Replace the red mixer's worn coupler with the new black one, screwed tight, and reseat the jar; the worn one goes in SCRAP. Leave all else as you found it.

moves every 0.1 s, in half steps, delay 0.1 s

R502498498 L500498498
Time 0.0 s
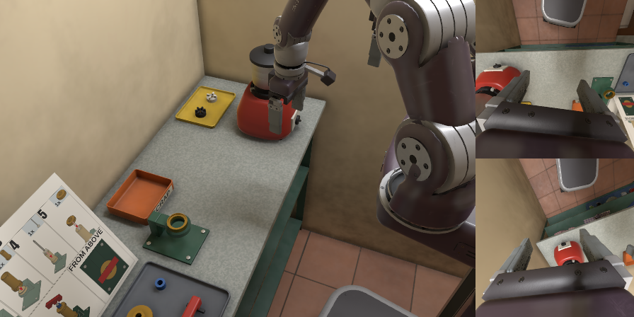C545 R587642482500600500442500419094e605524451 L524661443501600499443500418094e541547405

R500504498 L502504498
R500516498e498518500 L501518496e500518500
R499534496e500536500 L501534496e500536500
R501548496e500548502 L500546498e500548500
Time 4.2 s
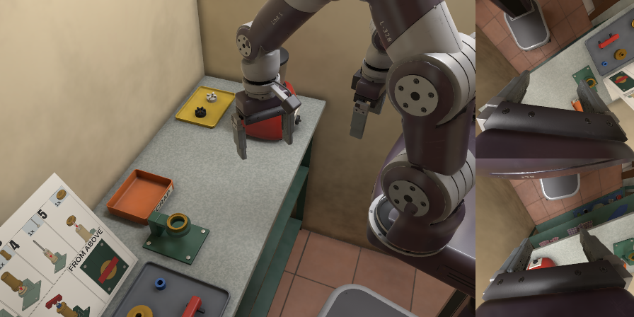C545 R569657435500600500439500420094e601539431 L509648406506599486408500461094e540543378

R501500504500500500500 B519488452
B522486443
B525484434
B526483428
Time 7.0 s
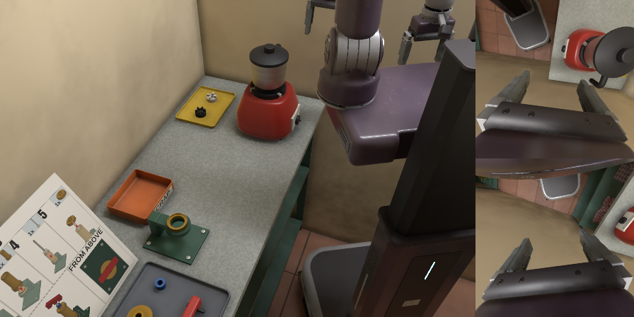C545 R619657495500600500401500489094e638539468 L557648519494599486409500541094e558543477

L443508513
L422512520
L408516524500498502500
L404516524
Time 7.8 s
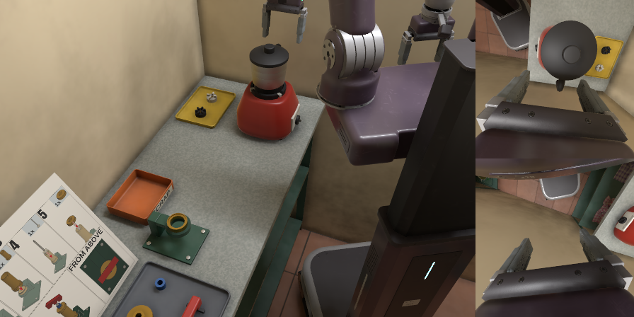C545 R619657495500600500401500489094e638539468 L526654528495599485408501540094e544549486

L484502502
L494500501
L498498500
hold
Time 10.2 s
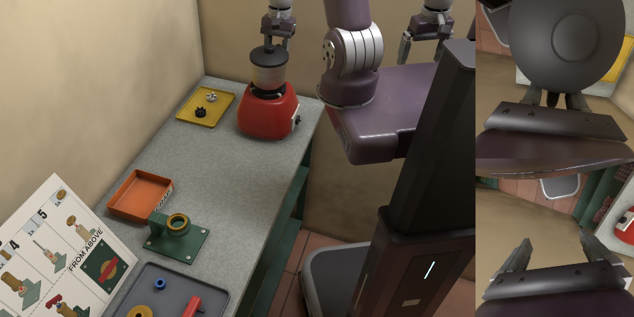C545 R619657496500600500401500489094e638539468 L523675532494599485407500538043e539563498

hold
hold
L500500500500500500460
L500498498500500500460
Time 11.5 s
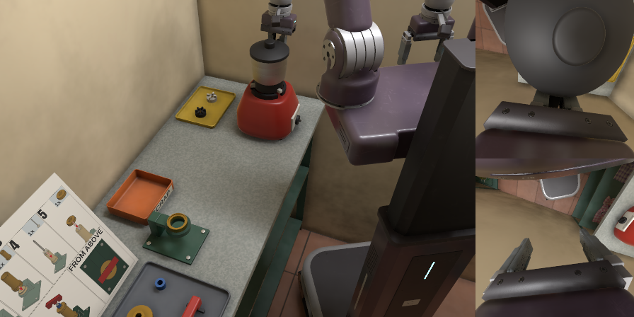C545 R619657495500600500401500489094e638539468 L524670531495599487407500538022e540560496

L465444460498486502500
L446466440498480500500
L432486424496474501500
L427498419496472501500
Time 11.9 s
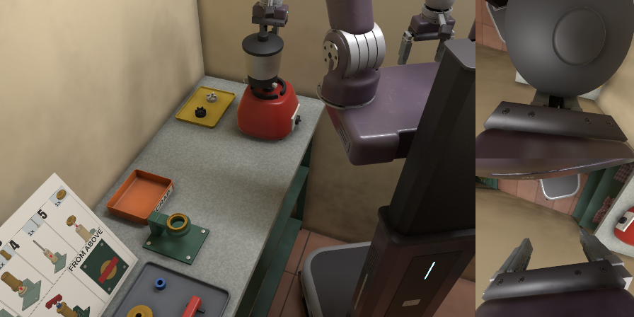C545 R619657495500600500401500489094e638539468 L515661522497599487404500527022e537553488

L425500417496472502500
L427500419496472502500
L427500417496472502500
L427500417496472501500
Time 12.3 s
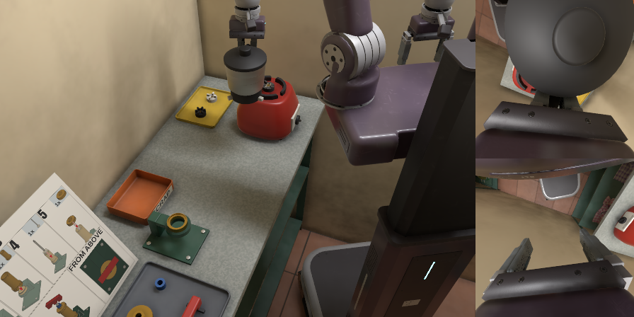C545 R619657495500600500401500489094e638539468 L502662508499599486400501510022e528551480

L427500417496470501500
L427500417496470502500
L427502419496472502500
L431518422496472502500
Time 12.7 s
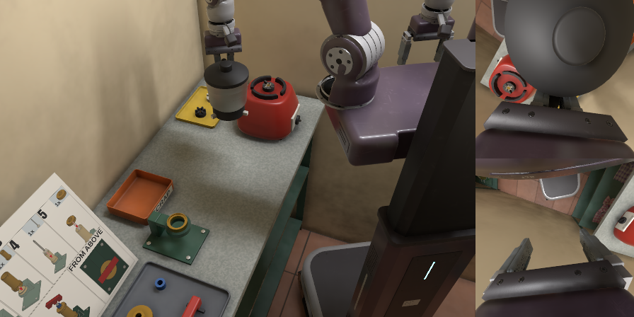C545 R619657495500600500401500489094e638539468 L484663490503599486401501487022e519552472

L439540431496472501500
L457568451498482500500
L476588471
L490602487496498502500
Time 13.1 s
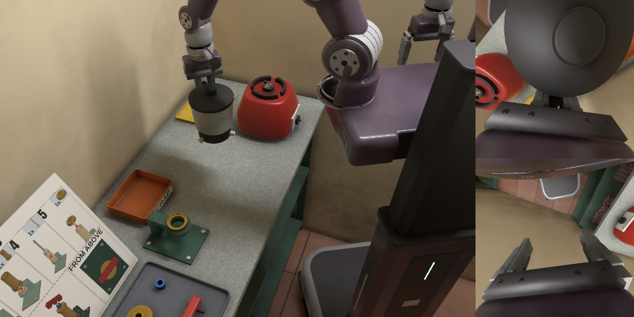C545 R619657495500600500401500489094e638539468 L473674478505599487404501471022e507558467

L499604496
L502596500
L504588499
L504564499
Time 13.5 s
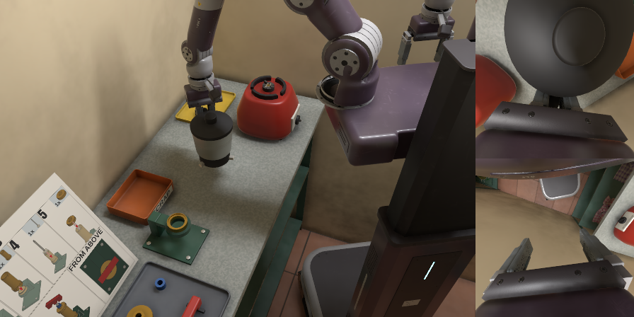C545 R619657495500600500401500489094e638539468 L472693477505599486404500471022e497573471

L504538499
L504516498
L502504498
L502498498
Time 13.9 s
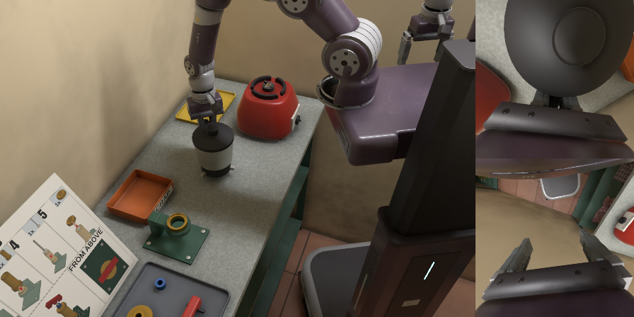C545 R619657495500600500401500489094e638539468 L472704477504599486404500471022e494582473

hold
L502496500
L502496500498500498500
hold
hold
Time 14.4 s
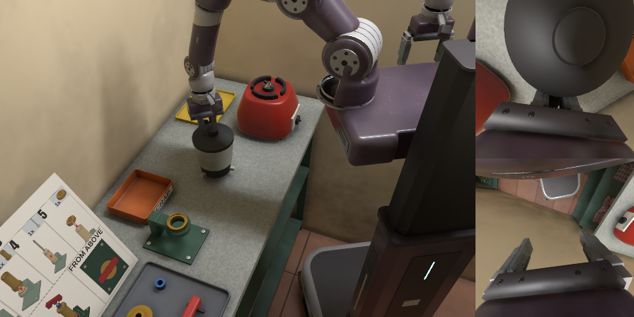C545 R619657495500600500401500489094e638539468 L472704477505599486404500471022e494583473

L504504498
L504512498
L502516498
L502512500
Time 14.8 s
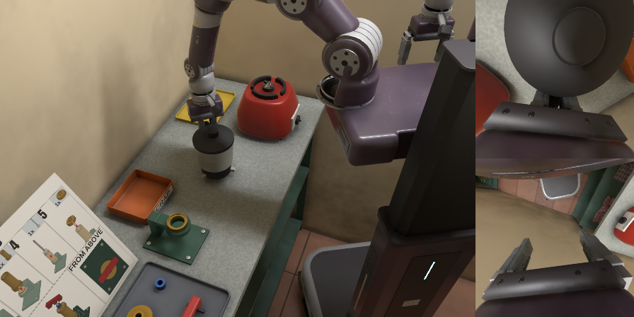C545 R619657495500600500401500489094e638539468 L472705477505599486404501471022e493584473

L502508500496500501500
L504508498498500500540
L504504498500500500540
L502500498500500500535
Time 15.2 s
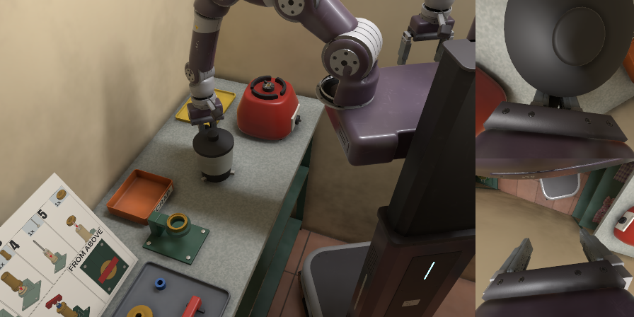C545 R619657495500600500401500489094e638539468 L472709477505599485404500471022e492587474

hold
hold
hold
hold
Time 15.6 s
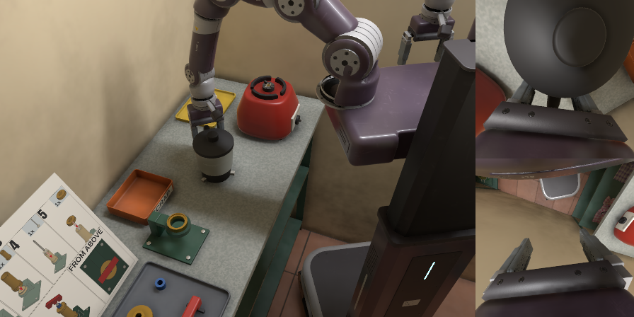C545 R619657495500600500401500489094e638539468 L472710477505599485404500471065e492588474

hold
L504496499
hold
L502498500
hold
L502498500
L502494500500500500522
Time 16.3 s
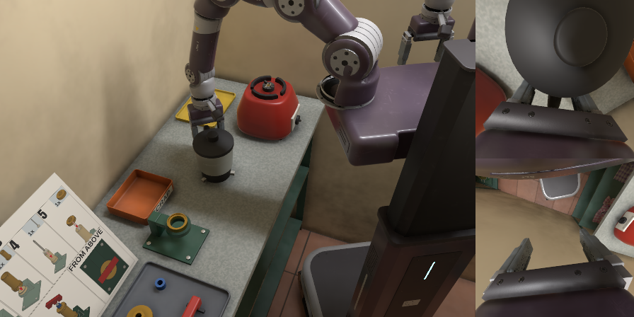C545 R619657495500600500401500489094e638539468 L472710477505599485404500471065e492587474

L502482500
L502466500500500500529
L502450498
L504436498
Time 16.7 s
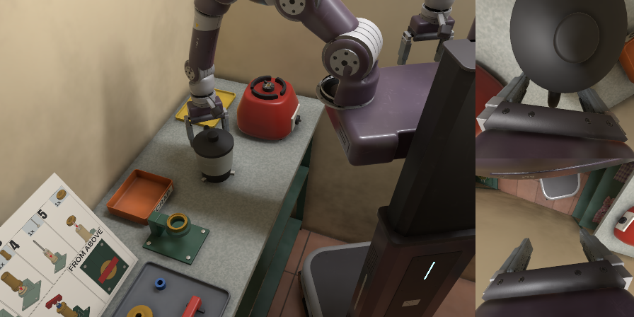C545 R619657495500600500401500489094e638539468 L472706477505599485404500471094e493585474

L505422493
L509414491
L529422506502502500500
L552436530504504501500
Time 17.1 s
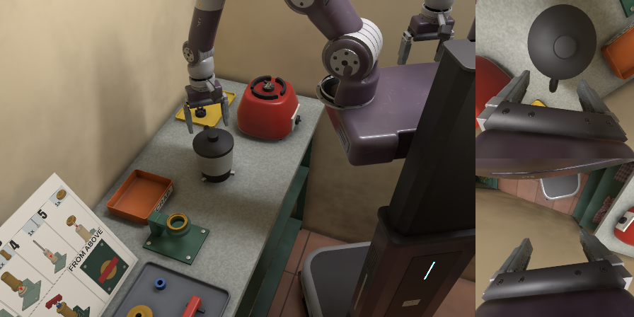C545 R619657495500600500401500489094e638539468 L473691476504599486404500471094e498572471

L569456554506506501500
L577472569506506499500
L582480574506506499500
L580482574508506499500
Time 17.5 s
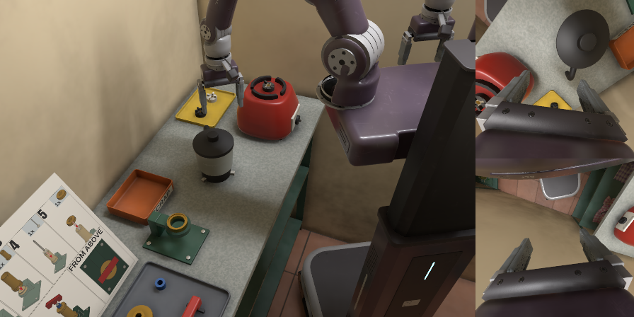C545 R619657495500600500401500489094e638539468 L485681486502599489403499475094e510562474

L580482576510508501500
L582482574510506501500
L582480574508506499500
L580482574508506499486
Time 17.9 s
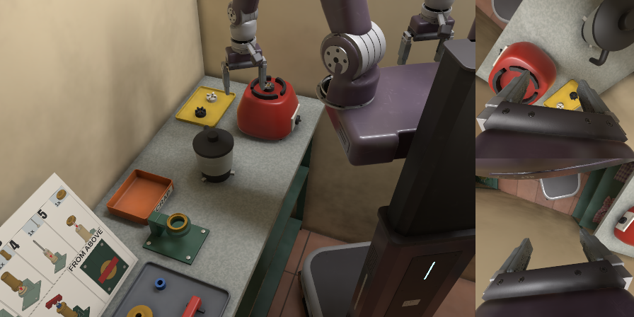C545 R619657495500600500401500489094e638539468 L501678501500600494402499479094e522558481

L576490571508508499500
L566500560508506499466
L541512537506504499500
L518522514
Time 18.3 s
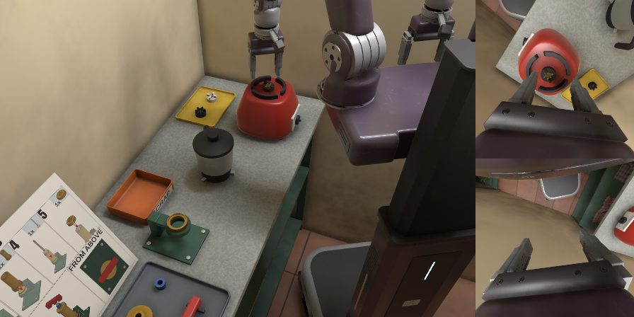C545 R619657495500600500401500489094e638539468 L515676514499600498401499483065e532557487

L504518501
L500508500
hold
L502500498502500500500
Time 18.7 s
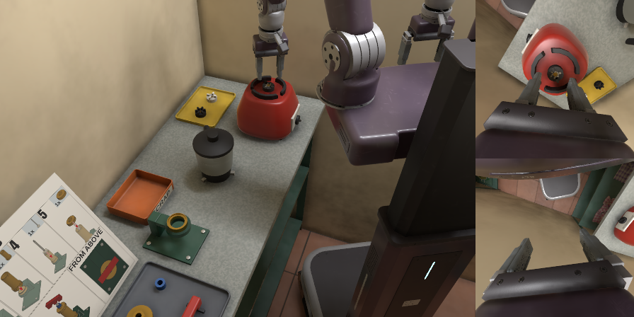C545 R619657495500600500401500489094e638539468 L518679517500600499401500485051e532559489

hold
hold
hold
L502514500
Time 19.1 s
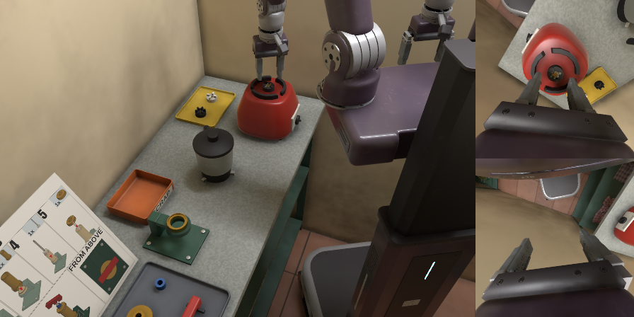C545 R619657495500600500401500489094e638539468 L518679517500600500401500484051e532559489

L500528500
L500534498
L500534498500500500497
L502530500
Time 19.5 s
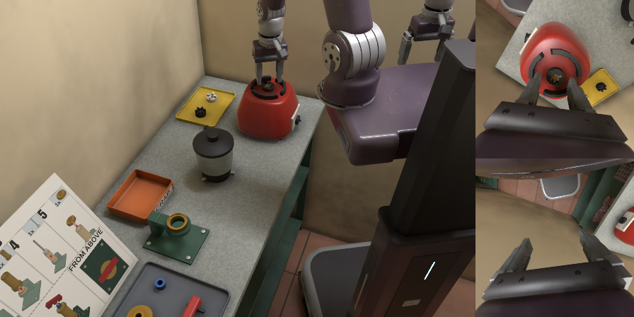C545 R619657495500600500401500489094e638539468 L518684517500600500401500485051e531563492

L502526498
L502514498
hold
hold
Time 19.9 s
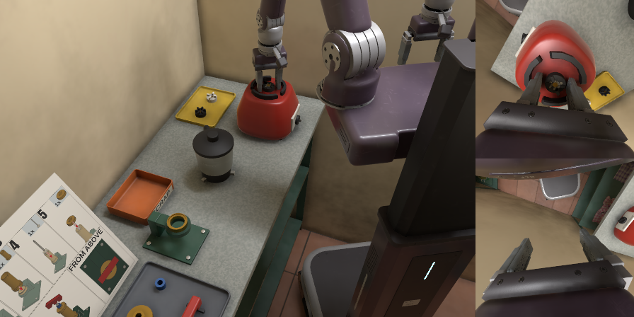C545 R619657495500600500401500489094e638539468 L518690517500600500401500484048e529567495

L502498498500500500460
L502498498500500500460
L502498498500500500460
L504498498500500500490
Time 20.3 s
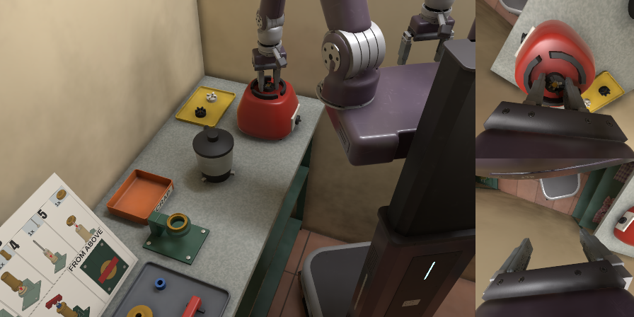C545 R619657495500600500401500489094e638539468 L517690517500600500401500484037e529567495

L504498498500500500490
L504498498500500500490
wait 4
L504498499500494500500
L504498499500484500500
L504498499500468500500
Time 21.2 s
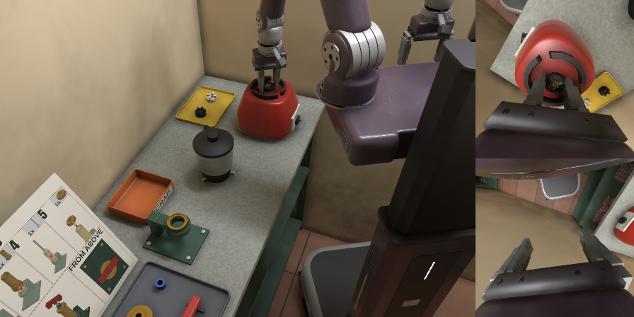C545 R619657495500600500401500489094e638539468 L517690517500600500401500483036e529567495

L504498499502450500500
L504496499502426500500
L504496499502406500500
L504496499502396498500
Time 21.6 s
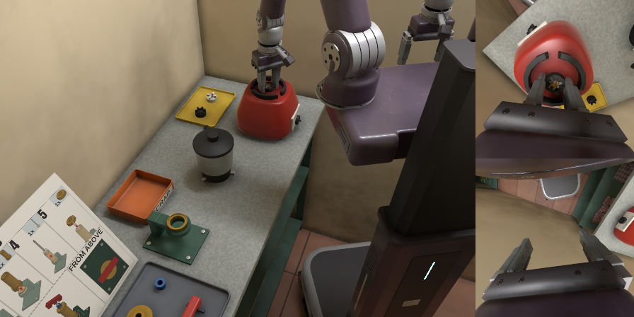C545 R619657495500600500401500489094e638539468 L517690517500600500413500451036e529567495

L504496499502396498500
L504496499502396498500
L504496499502398498500
Re500502500 L504496499502396498500e497494504
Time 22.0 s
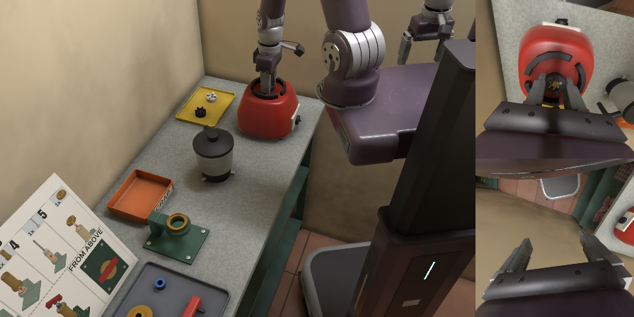C545 R619657495500600500401500489094e638539468 L517690517500600499469499405036e529567495

L504496499504396499500
L504496499504396499500
L504494499504398499500
L504494499504398499500
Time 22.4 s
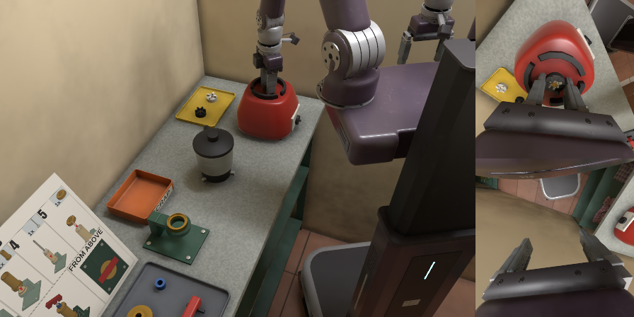C545 R619657495500600500401500489094e638539468 L517690517500600499542499409036e529567496

L504494499504396499500
L504494499502396500500
L504494499502396500500
L504494499502396500500
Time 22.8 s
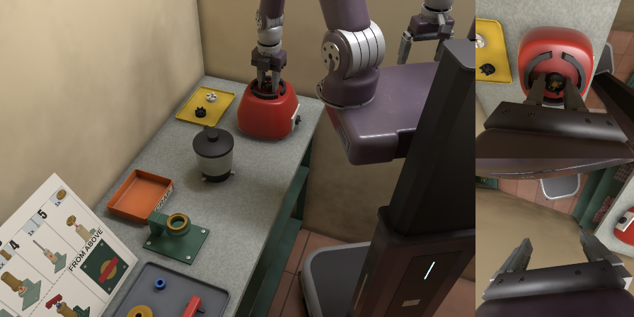C545 R619657495500600500401500489094e638539468 L517690517501600499592499461036e529567495

L504494499502404500500
L504494499502438500500
hold
hold
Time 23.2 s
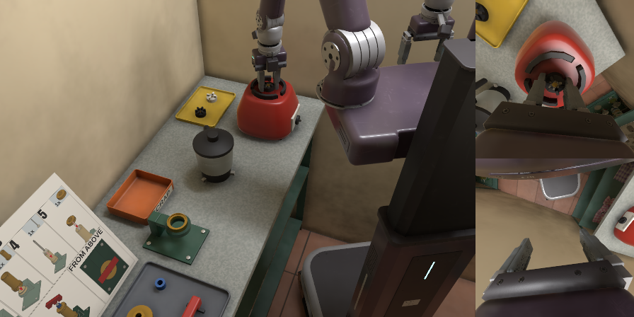C545 R619657495500600500401500489094e638539468 L517690517500600500597500523036e529567495

hold
L502498498500500500500
hold
hold
hold
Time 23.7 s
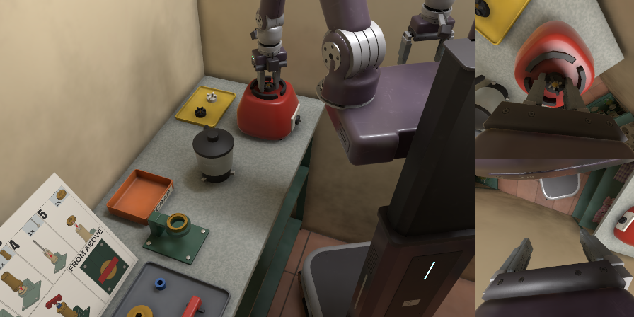C545 R619657495500600500401500489094e638539468 L517690517500600500597500525036e529567495

L504496499500504500511
L504494499502510502500
L502494500502528502500
L502496500500548500500
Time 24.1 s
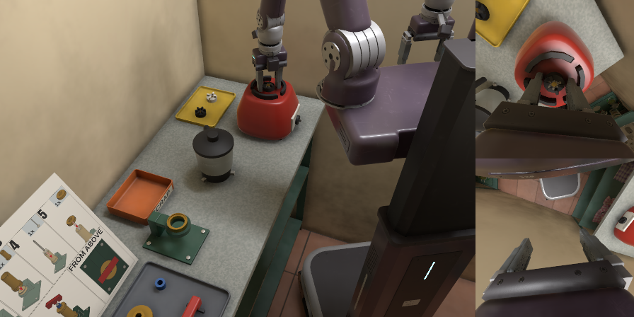C545 R619657495500600500401500489094e638539468 L518689517500600500598500520047e529566495

L502498498498574500500
L502498498500596500500
L500498498500608500500
L500498498500608502500
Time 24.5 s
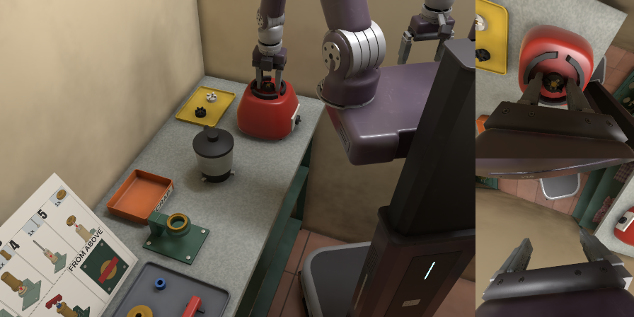C545 R619657495500600500401500489094e638539468 L518689517500600500593500464047e529566495

L502500498500610502500
L502500500500608502500
L502498500500608500500
L502498498498608500500
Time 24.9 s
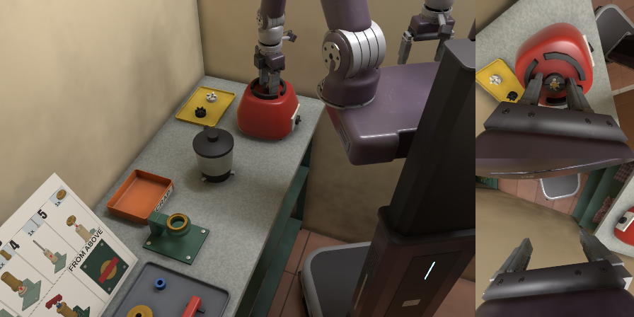C545 R619657495500600500401500489094e638539468 L518690517500600500549500413047e529567495

L502498498500608502500
L502498498500608502500
L502498498500608500500
L502498498498608500500
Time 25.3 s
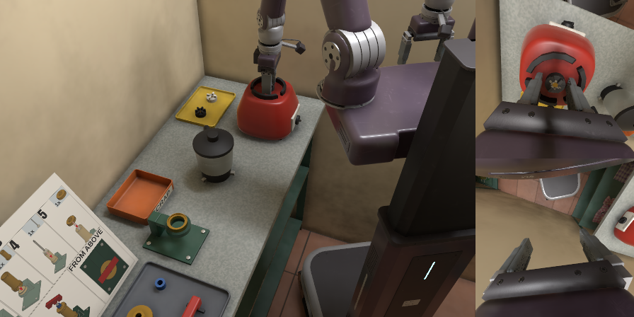C545 R619657495500600500401500489094e638539468 L518689517500600501463500407047e529567495

L502498498498608502500
L502498498500608502500
L502498498500608500500
L500498498500608502500
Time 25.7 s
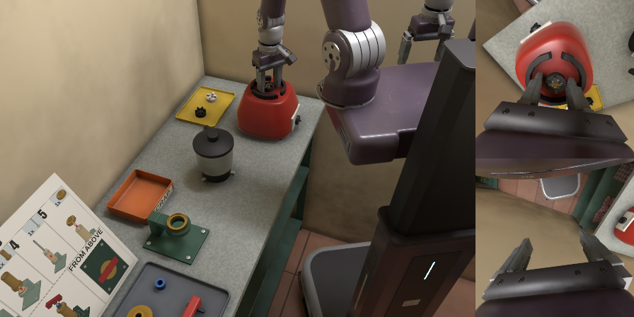C545 R619657495500600500401500489094e638539468 L518690517500600500408500461047e529567495

L500500498500608502500
L502500498500610502500
L502498498498610502500
L502498500498608502500
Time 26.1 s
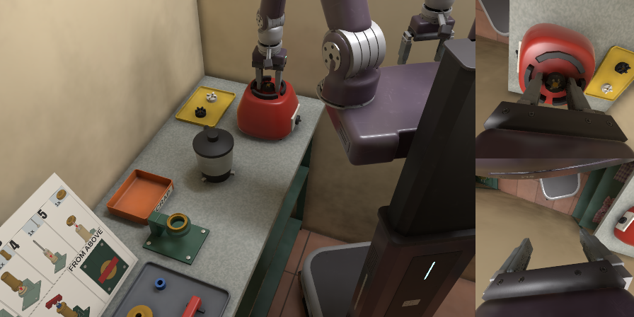C545 R619657495500600500401500489094e638539468 L518690517500600501404500528047e529567495

L502498500500608502500
L502498498500608500500
L500498498500608500500
L500498498500608502500
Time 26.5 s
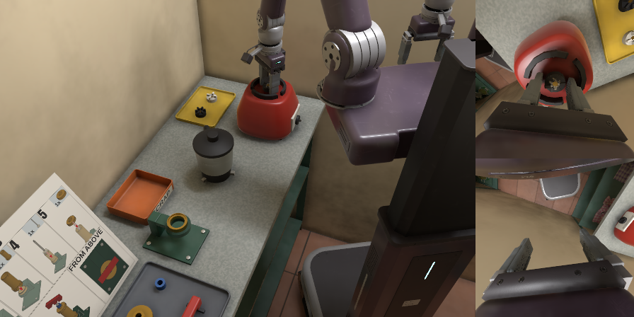C545 R619657495500600500401500489094e638539468 L518690517500600500461500592047e529567495

L502498498500608502500
L502498498500608502500
L502498500500608502500
L502498500500604502500
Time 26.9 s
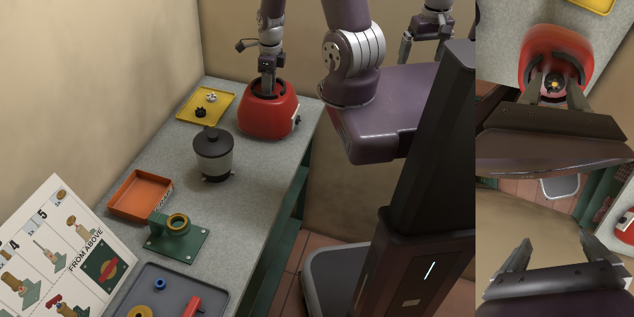C545 R619657495500600500401500489094e638539468 L518690517500600500537500593047e529567495

L502498498500580500500
L500498498500546500460
L500498498500518500460
L502498500500496500462
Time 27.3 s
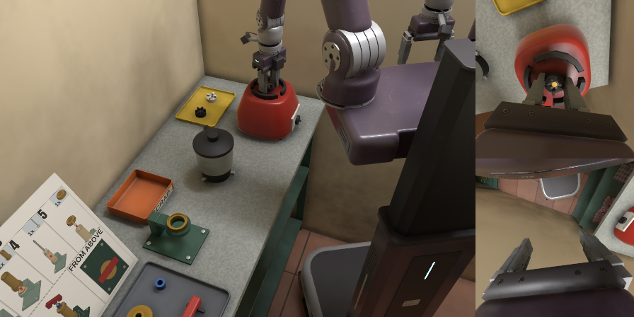C545 R619657495500600500401500489094e638539468 L518690517500600500576500565038e529567495

L502498500500472500500
L502498500500450500500
L502498500500422500500
L502498500502400500500
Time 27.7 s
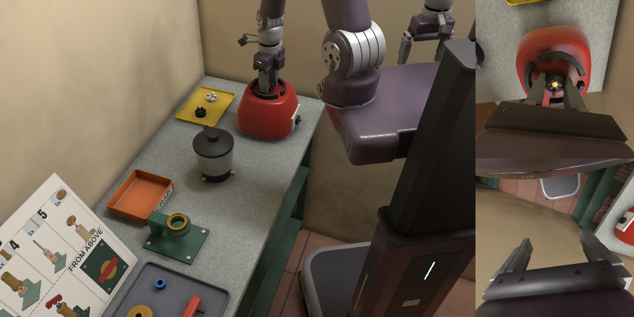C545 R619657495500600500401500489094e638539468 L518690517500600500559500581036e529567495

L502498500502392500500
L502498500502388498500
L502498500502390498500
L502498500502388498500
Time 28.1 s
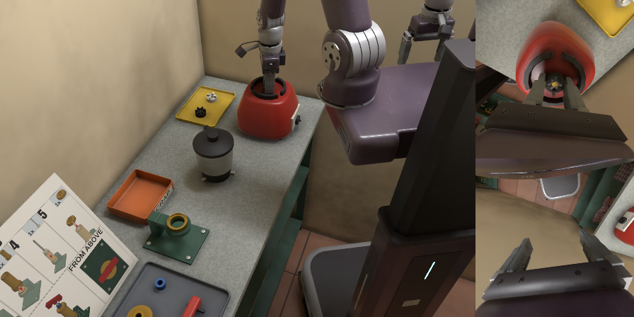C545 R619657495500600500401500489094e638539468 L518690517500600500485500599036e529567495

L502496500502388500500
L502496500502390500500
L502496500502390500500
L502496500502388500500
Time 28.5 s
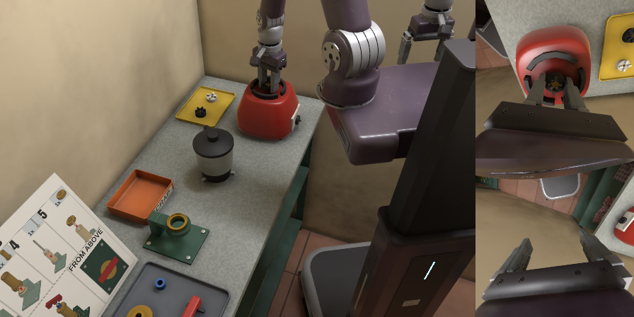C545 R619657495500600500401500489094e638539468 L518690517500600499418500558036e529567495

L504496499502390500500
L504496498502388500500
L504496498502388500500
L504496498502390500500
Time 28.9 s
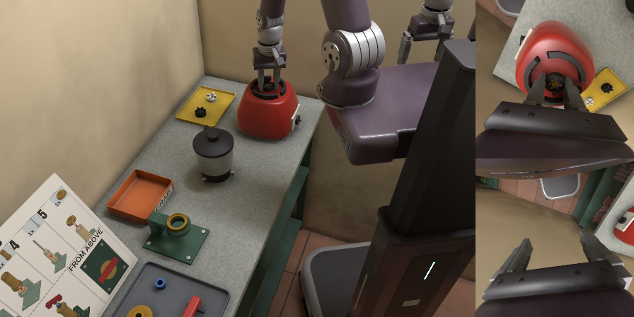C545 R619657495500600500401500489094e638539468 L517690517500600500402500481036e529567495

L504496498502388500500
Re500502500 L504496499502388498500e497496504
L504496499502388498500
L504496499502388500500
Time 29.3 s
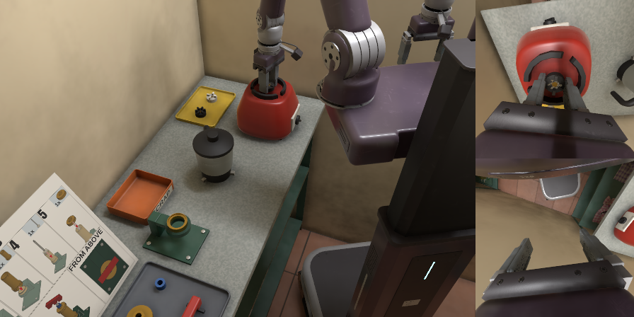C545 R619657495500600500401500489094e638539468 L517690517500600500437500423036e529567495

L504496499502388500500
L504496499504388498500
L504496499504390499500
L504494499504390499500
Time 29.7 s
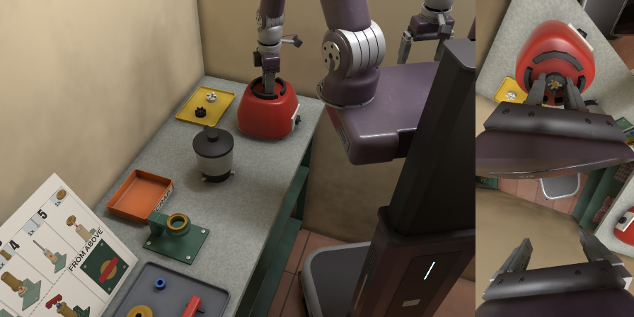C545 R619657495500600500401500489094e638539468 L517690517500600499513499401036e529567495

L504494499504388499500
L504494499504390499500
L504494499502390500500
L504494499502390500500
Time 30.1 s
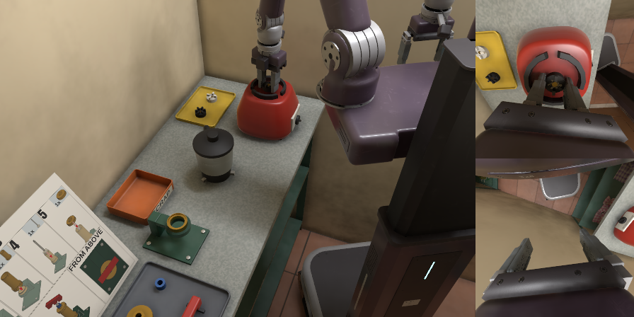C545 R619657495500600500401500489094e638539468 L517690517501600499586499449036e529567495

L504494501502390502500
L504494501502396500500
L504494501502434500500
L502494500502474502500
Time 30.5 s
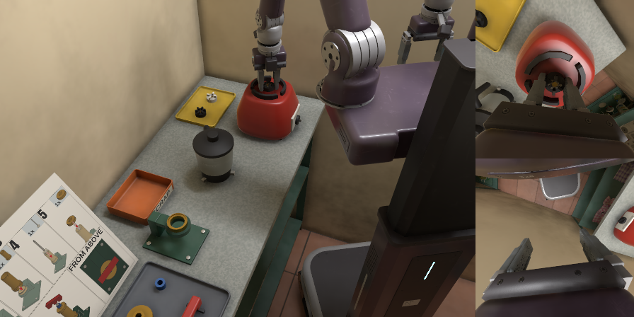C545 R619657495500600500401500489094e638539468 L518690517501600500598499520036e529567495

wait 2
L502492500
hold
L504490499
hold
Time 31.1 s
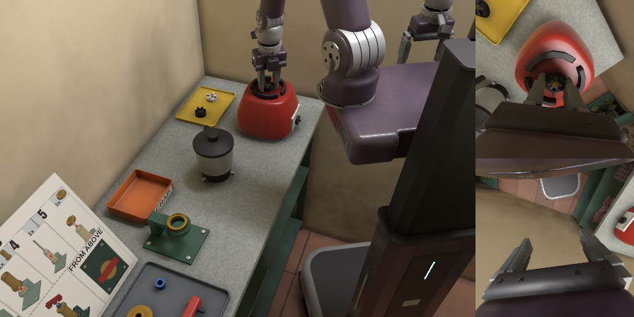C545 R619657495500600500401500489094e638539468 L518690517500600500597500525036e529567495

hold
hold
L504496498500500500500
hold
hold
